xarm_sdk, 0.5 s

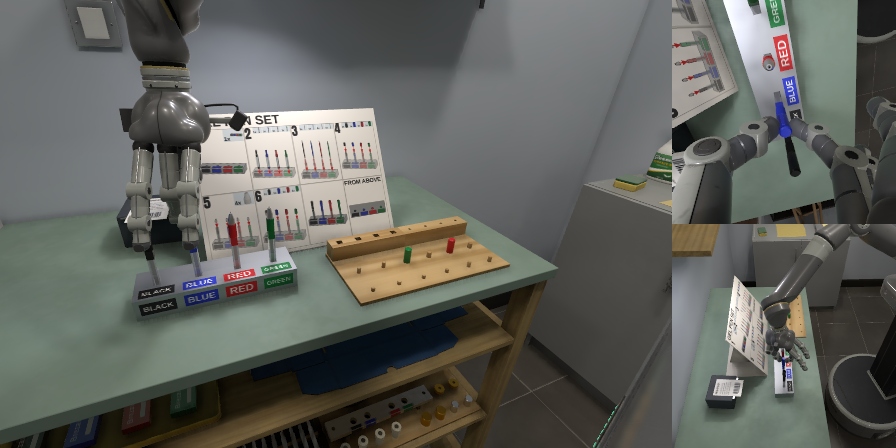R 683 81 158, -9 7 -99, -86 51 11, 8, tips 0 -16 175, 30 95 176, 0 15 180, -30 95 176. Camera 169 194 389, 69 -56 -46, -62 -79 3
arm.set_servo_cartesian([683.2, 81.4, 158.5, 173.8, 0.7, -120.7])
arm.set_gripper_position(43)
arm.move_thumb(0.0, -16.2, 175.1)
arm.move_index(30.3, 94.9, 175.6)
arm.move_middle(0.0, 14.8, 179.9)
arm.move_ring(-30.3, 94.5, 176.4)

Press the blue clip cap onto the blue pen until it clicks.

arm.set_servo_cartesian([682.4, 80.7, 163.7, 173.8, 0.6, -120.7])
arm.set_gripper_position(162)
arm.move_thumb(0.0, -28.3, 175.2)
arm.move_index(30.3, 109.9, 167.6)
arm.move_middle(0.0, 25.3, 178.1)
arm.move_ring(-30.3, 111.5, 167.4)
